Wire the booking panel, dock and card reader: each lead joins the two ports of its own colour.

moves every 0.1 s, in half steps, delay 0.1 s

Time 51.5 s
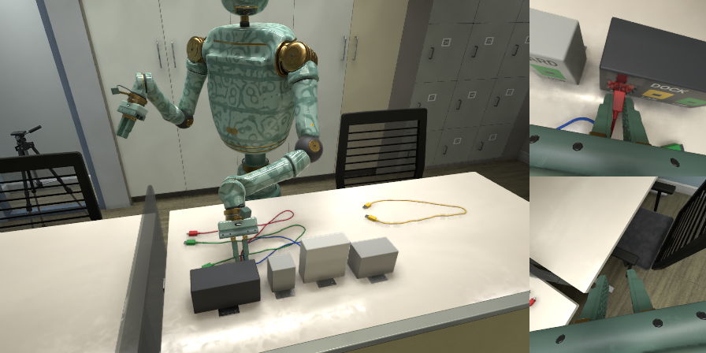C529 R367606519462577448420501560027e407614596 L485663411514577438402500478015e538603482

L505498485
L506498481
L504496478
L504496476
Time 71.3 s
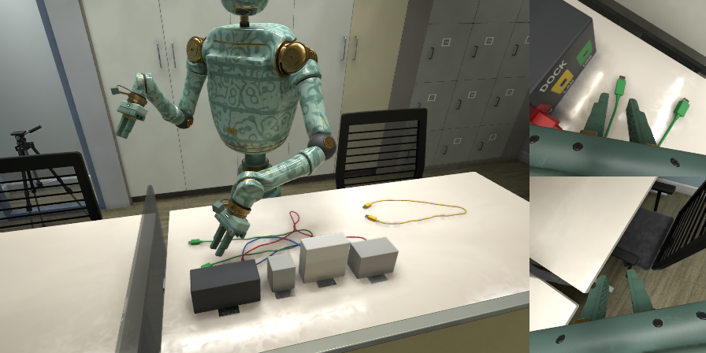C529 R367606519462577449420501560027e407614596 L464660422452583471448500585027e548601480

hold
L498504502
L488520500
L476536496500498500500
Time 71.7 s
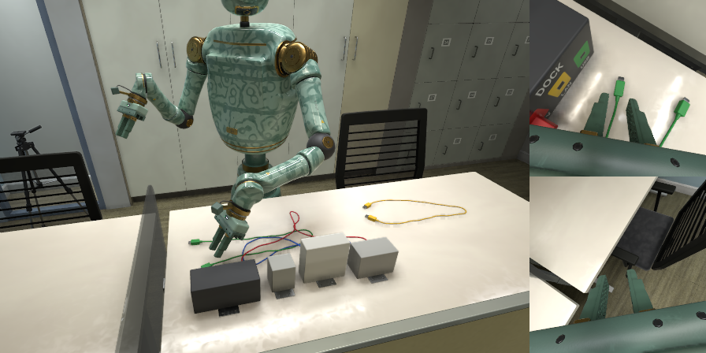C529 R367606519462577448420501560027e407614596 L464660422452583471449500586027e547601480

L474542489
L478538488
L485528491
L491516496
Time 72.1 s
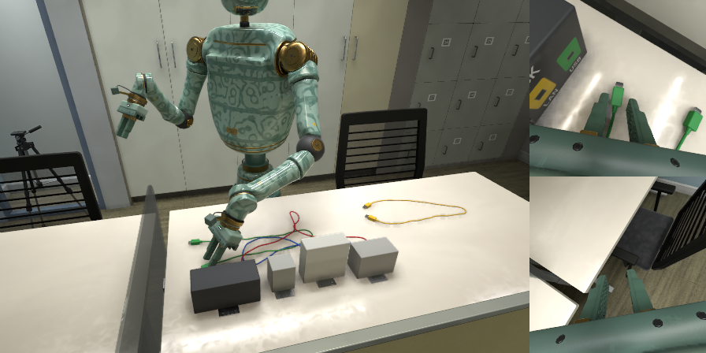C529 R367606519462577449420501560027e407614596 L458669420452583471448500585027e538602480

L496506497
hold
hold
L500500500500500500474
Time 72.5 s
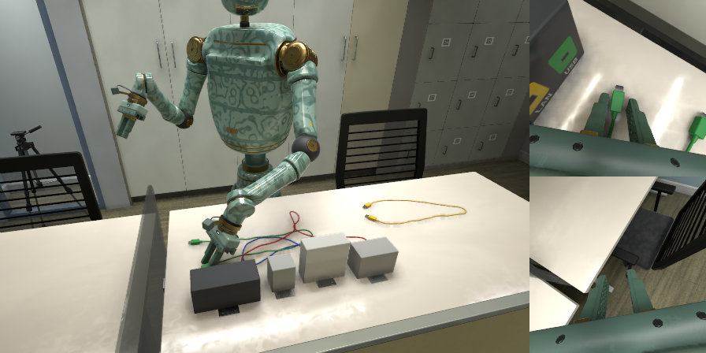C529 R367606519462577448420501560027e407614596 L457671419452583471448500585026e535603480

hold
hold
hold
hold
L500496500
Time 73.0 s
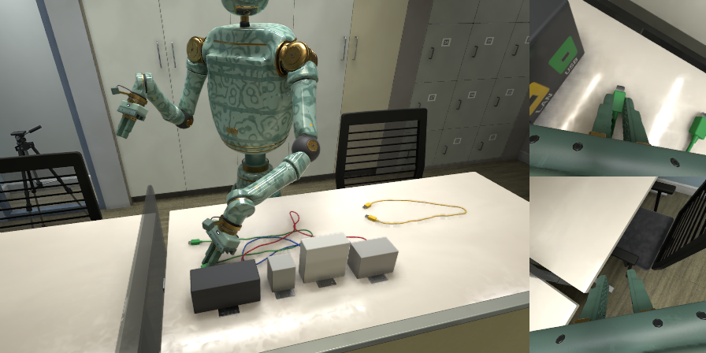C529 R367606519462577448420501560027e407614596 L457671419452583471448500585014e535603480

L500490500500498500500
L500480500500488500500
L500472498500476500500
L501468496500468500500
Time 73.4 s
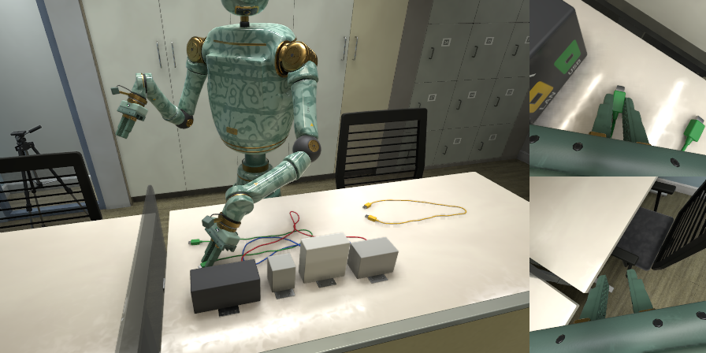C529 R367606519462577449420501560027e407614596 L457668419454583468442500582014e536603481

L501468496500464500500
L498468498500462500500
L496470497500460500500
L494472497500462500500
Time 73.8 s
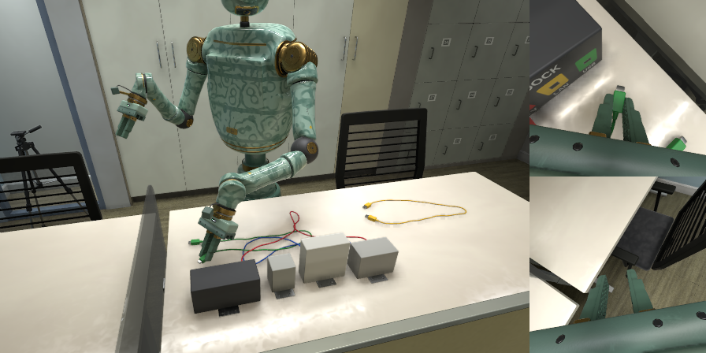C529 R367606519462577449420501560027e407614596 L457662418463583458425499566014e534606484

L493472495500462500500
L490478488500462500500
L489488482500462498500
L496502479500462498500
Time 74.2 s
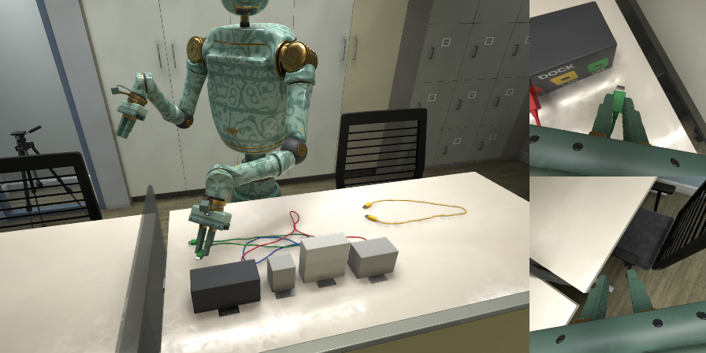C529 R367606519462577449420501560027e407614596 L455656416479583449407499537014e526608488

L500514478500462500500
L504520480498462500500
L507522483498462500500
L507522485500464500500
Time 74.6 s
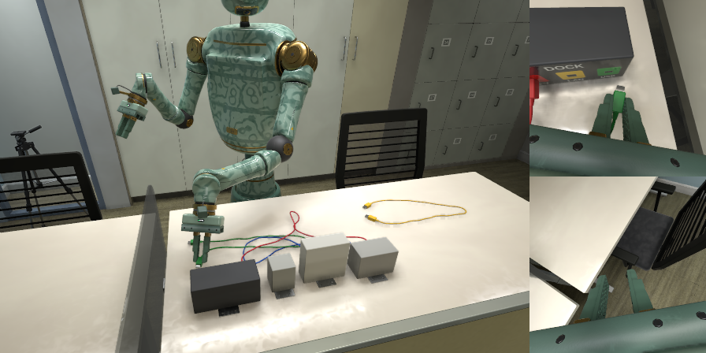C529 R367606519462577449420501560027e407614596 L455660411495583444400500508015e514606488

L507518487500464500500
L506512491500468500500
L505506497500474500500
L504502501500484500500
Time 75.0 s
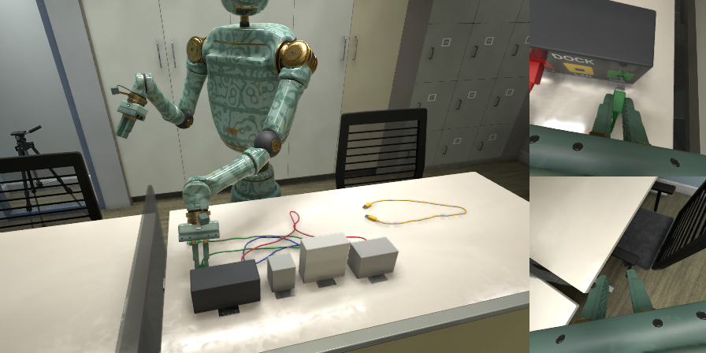C529 R367606519462577449420501560027e407614596 L457663408510583445402500483015e504601487

hold
hold
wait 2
L501498496
L501496492498500500500
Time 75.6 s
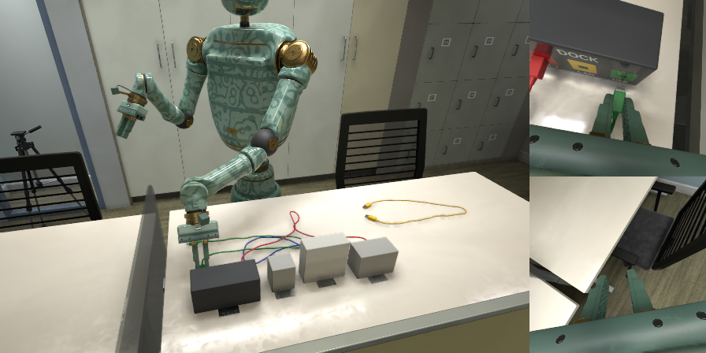C529 R367606519462577448420501560027e407614596 L457663408512583445402500478015e501600486

L502494490
L502496490498500500500
L504500491
L504500491
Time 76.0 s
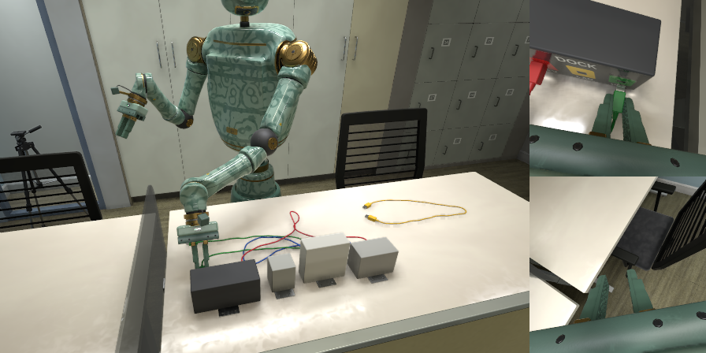C529 R367606519462577448420501560027e407614596 L457663406512582444402500478015e501598485

L502498490
L502498490
L502496488
L504496489
